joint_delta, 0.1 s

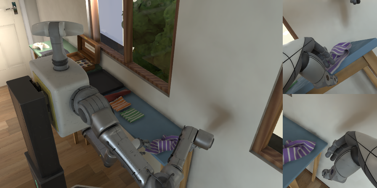R joints 5 62 -12 113 72 -55 16, 546 -397 152, -9 33 -94, 96 26 0, 32, tips 15 27 134, 26 75 135, 7 75 135, -11 43 71. L joints 15 -1 -86 69 -70 -78 108, 428 -159 2, 69 -5 -72, -72 6 -69, 29, tips 15 -26 134, 26 -71 136, 7 -72 136, -11 -43 72. Torso joints 812. Base. Camera -281 -977 1137, 52 65 -56, 79 -61 3

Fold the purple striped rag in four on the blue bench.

R500500500500500500500501t500500500i500500500m500500500r500501500 L502501503505502501496491t501495500i500506500m500505500r500500500 B500500500
